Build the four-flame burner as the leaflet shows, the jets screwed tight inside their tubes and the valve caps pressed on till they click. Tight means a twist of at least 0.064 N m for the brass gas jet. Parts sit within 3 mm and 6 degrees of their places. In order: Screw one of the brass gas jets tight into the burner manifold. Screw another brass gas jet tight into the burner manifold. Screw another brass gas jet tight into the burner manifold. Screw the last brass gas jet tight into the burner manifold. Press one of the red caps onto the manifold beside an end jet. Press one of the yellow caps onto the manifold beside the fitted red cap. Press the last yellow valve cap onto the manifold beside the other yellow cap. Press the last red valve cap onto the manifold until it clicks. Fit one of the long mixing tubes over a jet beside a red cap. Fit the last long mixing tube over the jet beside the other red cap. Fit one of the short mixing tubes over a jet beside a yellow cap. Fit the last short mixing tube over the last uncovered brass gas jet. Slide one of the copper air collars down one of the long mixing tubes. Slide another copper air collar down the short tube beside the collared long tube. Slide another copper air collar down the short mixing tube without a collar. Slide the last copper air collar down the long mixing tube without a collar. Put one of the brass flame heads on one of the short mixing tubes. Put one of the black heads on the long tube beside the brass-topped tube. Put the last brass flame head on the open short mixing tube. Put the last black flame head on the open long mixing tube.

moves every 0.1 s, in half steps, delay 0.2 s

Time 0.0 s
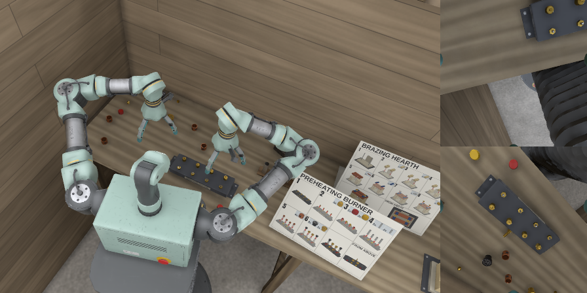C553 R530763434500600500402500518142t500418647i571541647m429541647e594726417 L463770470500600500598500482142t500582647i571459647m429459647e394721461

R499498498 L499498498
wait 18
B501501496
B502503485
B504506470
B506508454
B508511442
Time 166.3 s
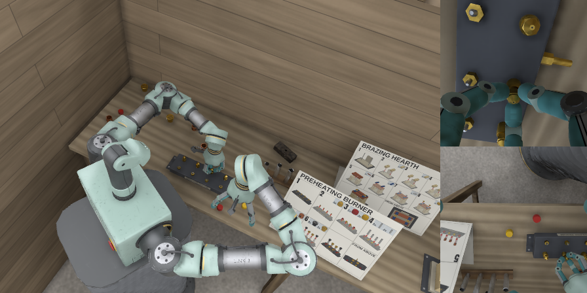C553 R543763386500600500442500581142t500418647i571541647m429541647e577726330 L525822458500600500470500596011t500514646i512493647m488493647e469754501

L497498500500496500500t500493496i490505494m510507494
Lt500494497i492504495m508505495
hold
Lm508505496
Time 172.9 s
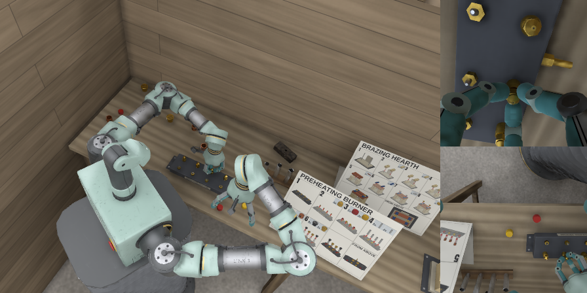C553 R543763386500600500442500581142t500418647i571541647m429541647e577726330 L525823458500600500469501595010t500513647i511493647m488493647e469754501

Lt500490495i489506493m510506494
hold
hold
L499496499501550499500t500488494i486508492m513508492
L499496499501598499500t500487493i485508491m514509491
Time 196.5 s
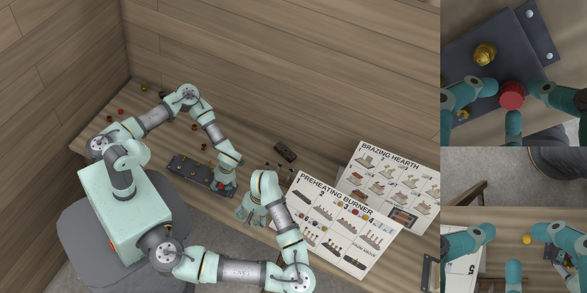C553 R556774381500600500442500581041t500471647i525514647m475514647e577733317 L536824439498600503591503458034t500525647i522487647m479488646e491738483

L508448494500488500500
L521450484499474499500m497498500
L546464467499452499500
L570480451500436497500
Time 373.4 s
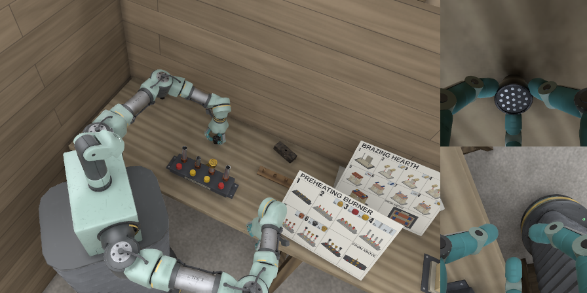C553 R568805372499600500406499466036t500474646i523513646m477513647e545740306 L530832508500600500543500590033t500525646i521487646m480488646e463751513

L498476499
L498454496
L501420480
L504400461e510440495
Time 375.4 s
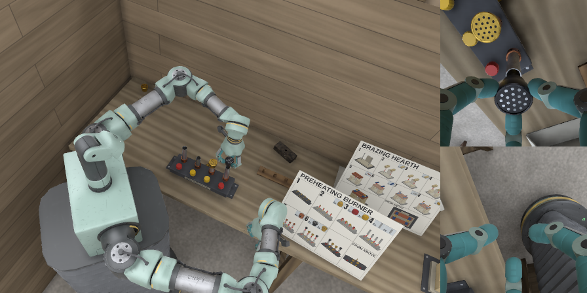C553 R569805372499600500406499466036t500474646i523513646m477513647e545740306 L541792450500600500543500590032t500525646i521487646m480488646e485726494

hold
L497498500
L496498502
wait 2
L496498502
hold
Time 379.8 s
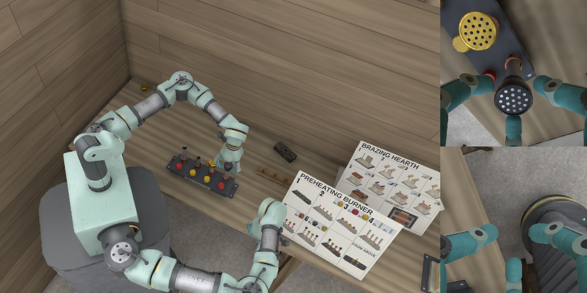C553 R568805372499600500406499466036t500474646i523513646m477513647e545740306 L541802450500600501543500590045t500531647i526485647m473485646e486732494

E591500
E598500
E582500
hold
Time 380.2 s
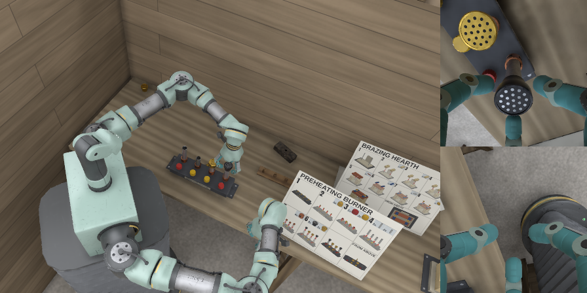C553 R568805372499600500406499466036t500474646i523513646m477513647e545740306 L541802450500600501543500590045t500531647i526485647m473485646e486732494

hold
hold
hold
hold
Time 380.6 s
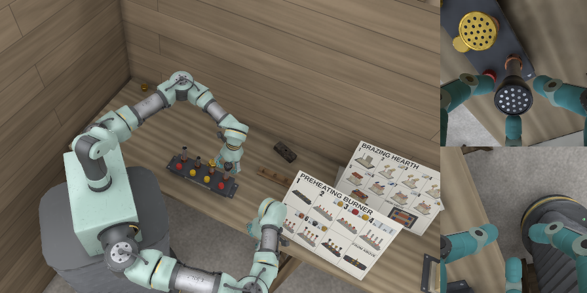C553 R568805372499600500406499466036t500474646i523513646m477513647e545740306 L541801450500600501543500590045t500531647i526485647m473485646e486732494

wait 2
L496478500
L495462504t500504500i504498500m497498500
L495456526500496500500
L492466555500490500500
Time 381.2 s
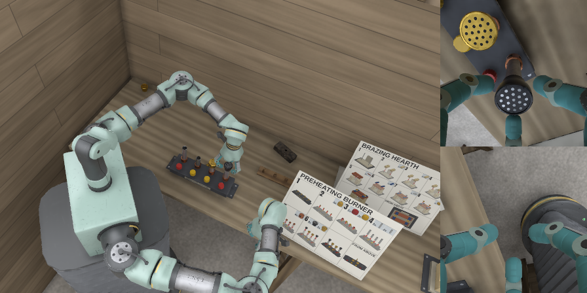C553 R568805372499600500406499466036t500474646i523513646m477513647e545740306 L541801450500600501543500590045t500531647i526485647m473485646e486732494

L483478591500484500500
L474486616501480497500
L465490631501478497500
L457496632502478499500
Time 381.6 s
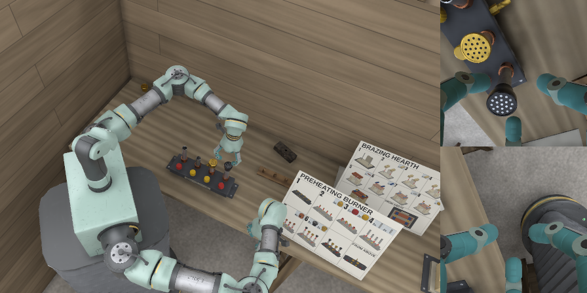C553 R569805372499600500406499466036t500474646i523513646m477513647e545740306 L540795460500600501537500593053t500534647i530483647m470483646e482729497

L450498631502478499500
L444502627504478498500
L438504624504478498500
L435506622504478498500
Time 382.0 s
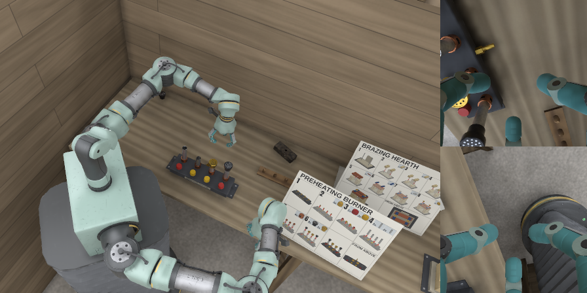C553 R568805372499600500406499466036t500474646i523513646m477513647e545740306 L533795482501600501525499597053t500534647i530483647m470483646e469729508

L431508621502476499500
L427510618502476499500
L425512617502476499500
L423512613502478499500
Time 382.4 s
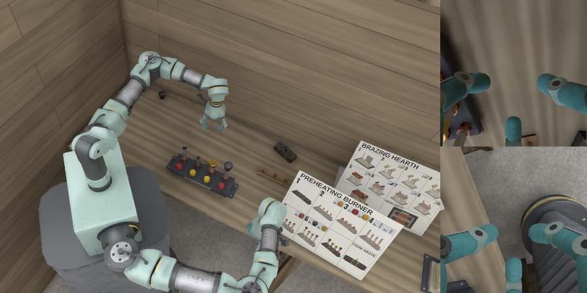C553 R568805372499600500406499466036t500474646i523513646m477513647e545740306 L522796503501600503512497599053t500534647i530483647m470483646e454730516

L420514610501478497500
L416516608503478497500e421512519
L414516606503478497500
L413518605504478498500
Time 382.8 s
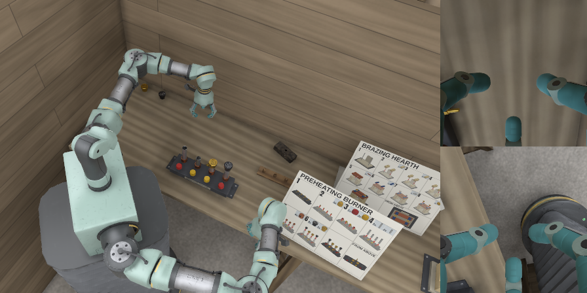C553 R568805373499600500406499466036t500474646i523513646m477513647e545740306 L511798520502600503501497600053t500534647i530483647m470483646e439733521

L410520603502478499500
L410520602502476499500
L406522599502476499500
L405522595504478498500
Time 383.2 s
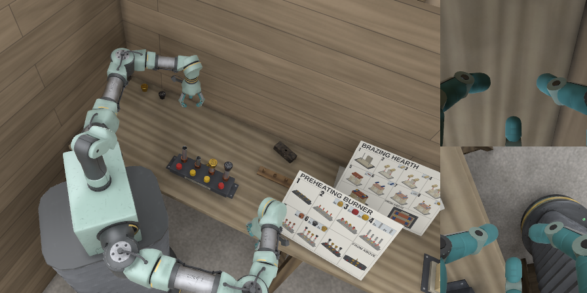C553 R568805373499600500406499466036t500474646i523513646m477513647e545740306 L497802538503600505488496599053t500534647i530483647m470483646e426736524

L401524592504478498500
L401524590503478497500
L397524587501476497500
L396526584501478497500
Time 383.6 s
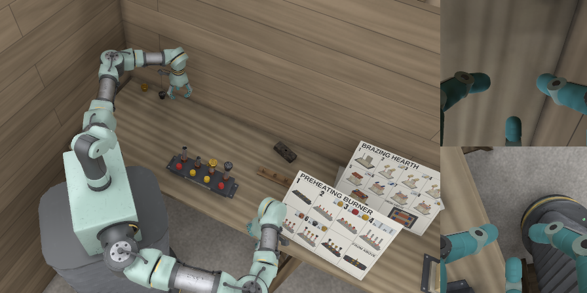C553 R568805373499600500406499466036t500474646i523513646m477513647e545740306 L479807557503600506473495596053t500534647i530483647m470483646e414740524

L392528581501478497500
L391528577503478497500
L387530572504478498500
L385532567504478498500
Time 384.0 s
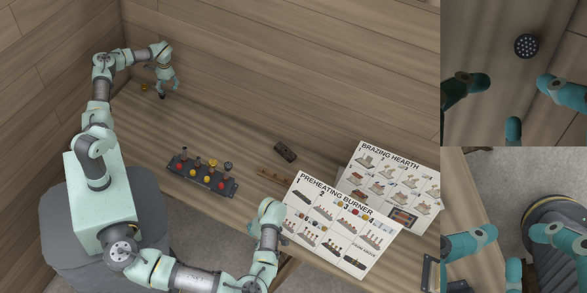C553 R568805373499600500406499466036t500474646i523513646m477513647e545740306 L462812572504600506461496592053t500534647i530483647m470483646e406743523

L385534558502478499500
L390532547501478497500
L408526533501482497500
L431518522501488497500
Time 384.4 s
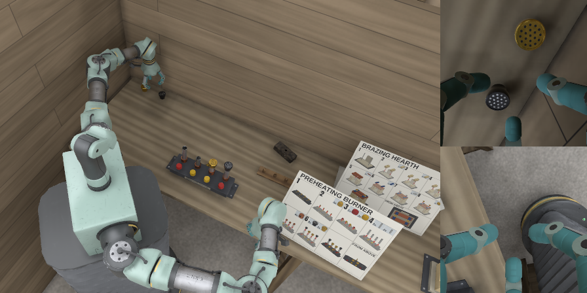C553 R568805373500600500406499466036t500474646i523513646m477513647e545740306 L443818583504600508449495586053t500534647i530483647m470483646e400746522

L461508510502494499500
hold
L495498498
hold
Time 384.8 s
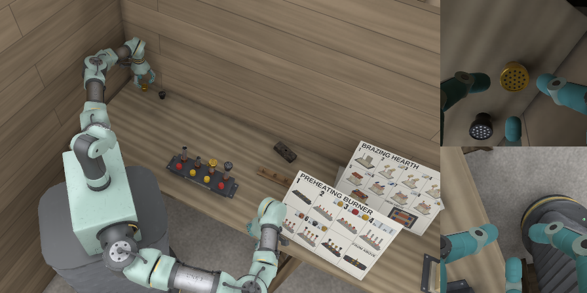C553 R568805373500600500406499466036t500474646i523513646m477513647e545740306 L432822587505600508443496582053t500534647i530483647m470483646e397747522

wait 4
L501492493
hold
hold
hold
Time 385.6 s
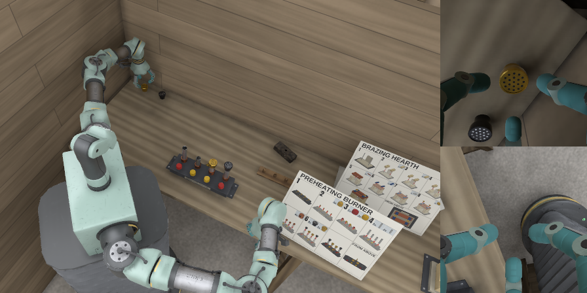C553 R568805373499600500406499466036t500474646i523513646m477513647e545740306 L432822587504600509443495582053t500534647i530483647m470483646e396747522

hold
L501508502t500499500i498501500m501501500
L502520504t500495499i493504498m506504499
L502536506t500498499i497502499m502502499
L502546504t500494499i492504498m507504498
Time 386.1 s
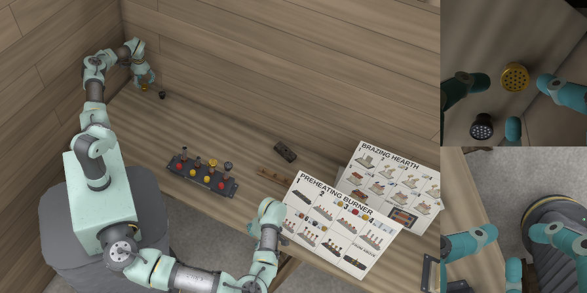C553 R568805373499600500406499466036t500474646i523513646m477513647e545740306 L432822587505600509443495582053t500534647i530483647m470483646e396747521

L501546502t500501501i502499501m499499501
L500536500
L499520498
hold
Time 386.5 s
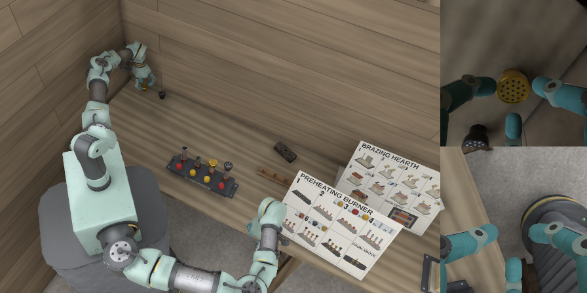C553 R568805373499600500406499466036t500474646i523513646m477513647e545740306 L433828588504600509443495582041t500530646i524486645m475486645e401748523

hold
Lt500495500i496502500m504502500
Lm505503500
Lt500494500i495503500
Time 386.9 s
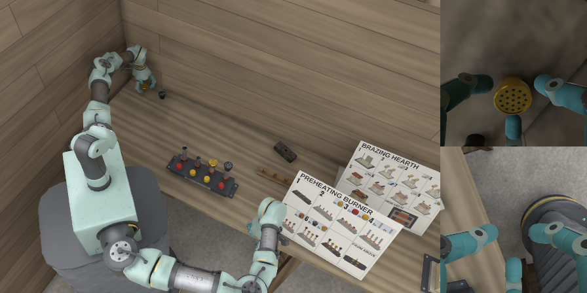C553 R568805373499600500406499466036t500474646i523513646m477513647e545740306 L433832589505600509443495582047t500532647i527484647m473484647e402749523

Lt500495500i495503500m505503500
Lt500495500i495503500m505503500
Lt500499500i500500499m502501500
L498496496t500495498i494503497m505503497
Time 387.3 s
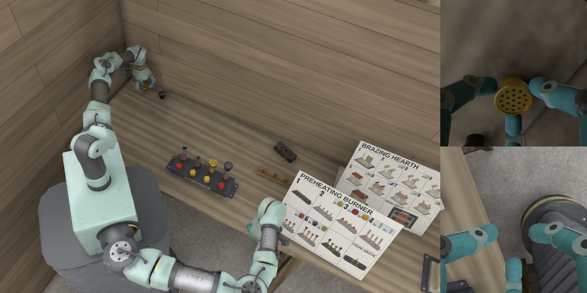C553 R568805373499600500406499466036t500474646i523513646m477513647e545740306 L433832589504600509443495582036t500526647i523487647m478487647e402749523

Lt500491496i489507495m511506495
Lm510506495
hold
hold
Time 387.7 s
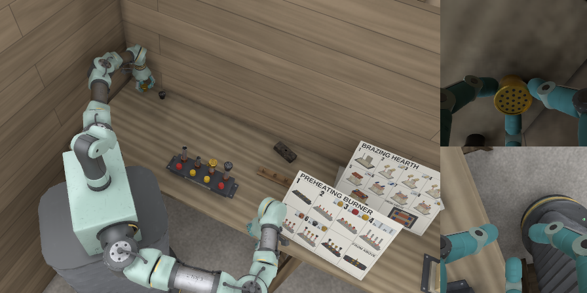C553 R568805373499600500406499466036t500474646i523513646m477513647e545740306 L433832589505600509443495582033t500524647i522487646m479488647e402749523

L502478495
L510462492500502500500
L536450483500508500500
L566448471500514500500
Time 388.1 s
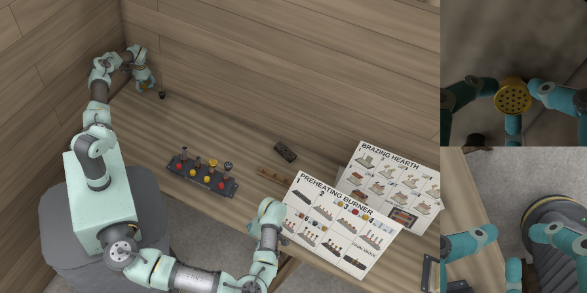C553 R568805373499600500406499466036t500474646i523513646m477513647e545740306 L433831589504600509443495582033t500524646i522487646m480488646e402749523

L593448453500520500500
Re500502506 L607448439500524500500t500491496i488507495m510506495e519480505
L610448425498528501500t500490496i487508494m512507495
L607448418498528501500t500489496i485509494m513508494
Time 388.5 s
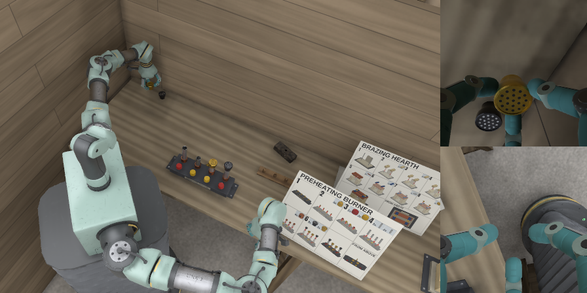C553 R568805373500600500406499466036t500474646i523513646m477513647e545740306 L441824585505600508448495585033t500524646i522487646m480488646e401747523

L603450408498528501500
L599452403500526500500
L595454399500526500500
L591456396500526500500
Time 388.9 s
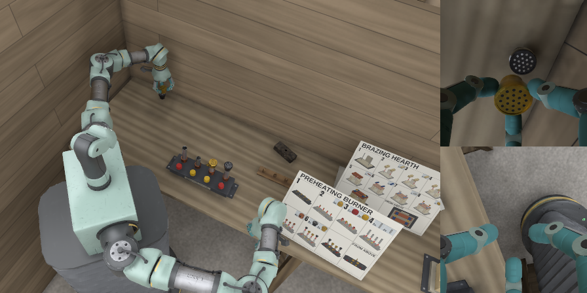C553 R568805373499600500406499466036t500474646i523513646m477513647e545740306 L462815570506600507464496593032t500524646i522488647m480488646e403744523

L587458391500528500500e542480502
L584460388498528501500e545478503
L578462384498528501500e546476503
L575464383497528499500e553478502
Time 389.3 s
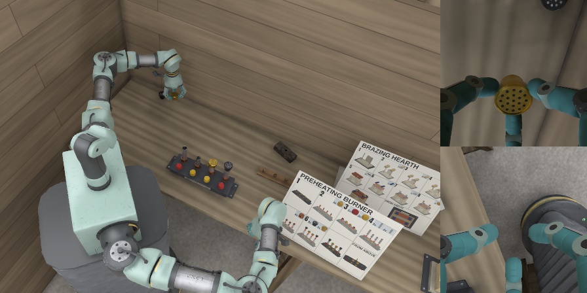C553 R568805373499600500406499466036t500474646i523513646m477513647e545740306 L478809553506600506479495598032t500524646i522488647m480488646e407742524

L572466380499528498500
L570468376500528500500
L565470374500526500500
L562472371500526500500
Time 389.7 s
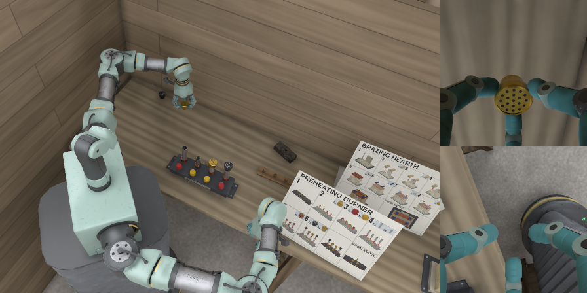C553 R568805373499600500406499466036t500474646i523513646m477513647e545740306 L489804536507600505493496600032t500524646i522488647m480488646e415738524

L556476367497526499500t500491496i488508494m511506495
L553478364497528499500t500492497i490506496m509505497e580476489
L545482363497528499500
L541484362499528498500
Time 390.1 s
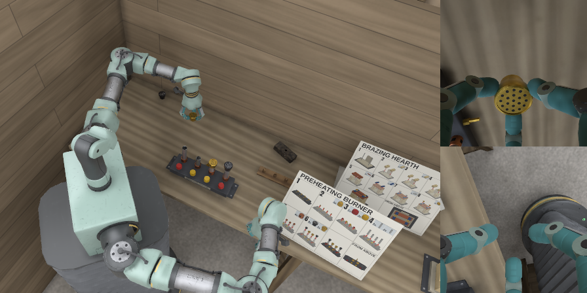C553 R568805373499600500406499466036t500474646i523513646m477513647e545740306 L501799512508600504511496599032t500524646i522488647m480488646e426735524

L533490359500528500500m509505496
L526496358499528498500t500491497i489508495m511506495
L514502360499526498500t500490496i487508494m512507494
L505506368499524498500t500489496i486509493m513507494
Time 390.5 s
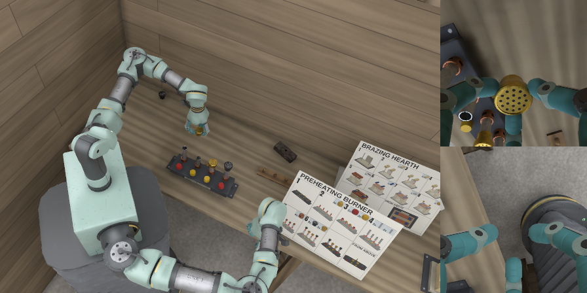C553 R568805373499600500406499466036t500474646i523513646m477513647e545740306 L508797489509600502527496596033t500524646i522487647m479488647e439731521

L496508394500520500500e567494475
L494506421500516500500t500490496i487508494m511506495
L493504455t500491497i489507495m510505496
L495500478t500492497i490506496m508505497
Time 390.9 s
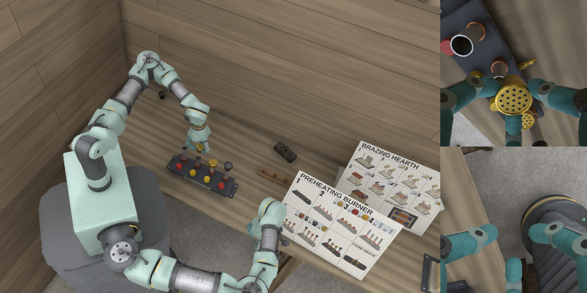C553 R568805372499600500406499466036t500474646i523513646m477513647e545740306 L510799469510600501540495592032t500524646i522488647m480488646e453731517

hold
hold
hold
hold
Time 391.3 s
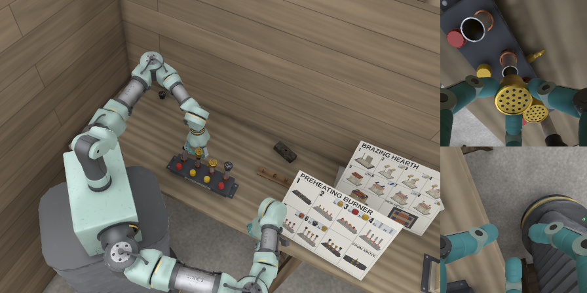C553 R568805372499600500406499466036t500474646i523513646m477513647e545740306 L509799465510600501542495591033t500524647i522487647m479488646e456730515

L497498499
L496498502
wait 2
L497498499
hold
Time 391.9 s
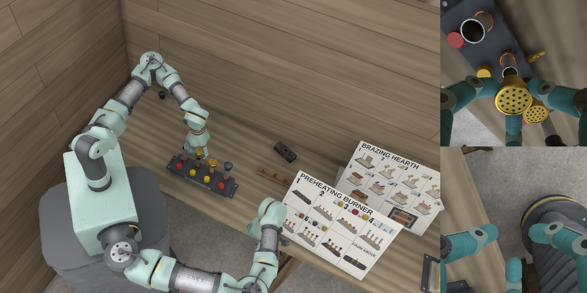C553 R568805372499600500406499466036t500474646i523513646m477513647e545740306 L509799465510600501542495591033t500524647i522487647m479488646e456730515

hold
L497508499
L497518499498500501500
L496528500
L498528501
L497520499
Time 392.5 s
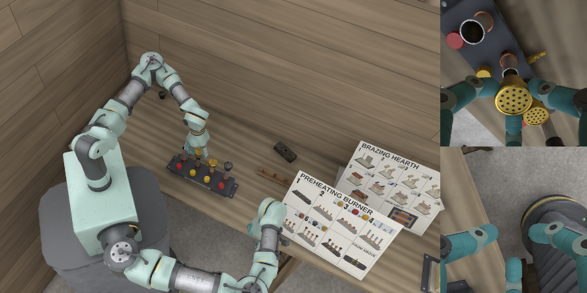C553 R568805372499600500406499466036t500474646i523513646m477513647e545740306 L509801465509600501542496591033t500524647i522487647m479488646e456731515

L497510499
Li491507495m509504496
hold
hold
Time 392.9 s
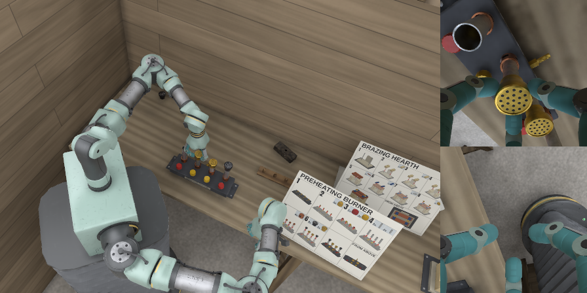C553 R568805372499600500406499466036t500474646i523513646m477513647e545740306 L509805465509600500542496591033t500524647i522487647m479488646e456734516

hold
L498500501
L498504501
L497508499
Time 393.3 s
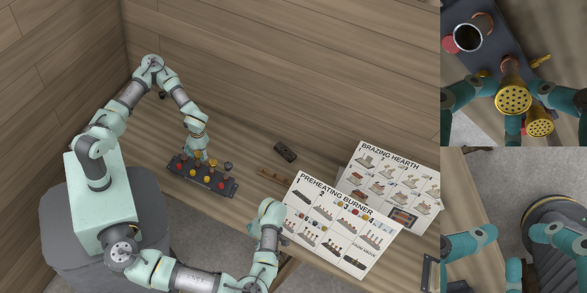C553 R568805372499600500406499466036t500474646i523513646m477513647e545740306 L509805465509600500542496591033t500524646i523488646m480488646e456734516

L499510498
L499512498
L499512498
L497512499
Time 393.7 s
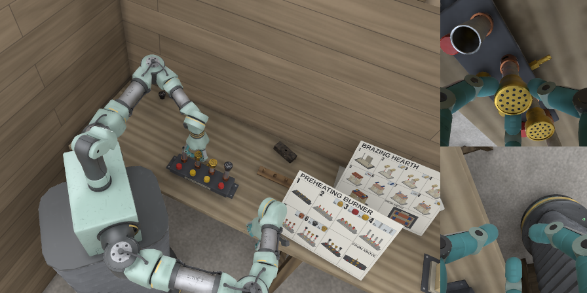C553 R568805372499600500406499466036t500474646i523513646m477513647e545740306 L509807465509600500542496591033t500524646i523488646m480488646e456735516

L497508499i489506496m507506497
hold
hold
Lt500494498i492505497m507504497
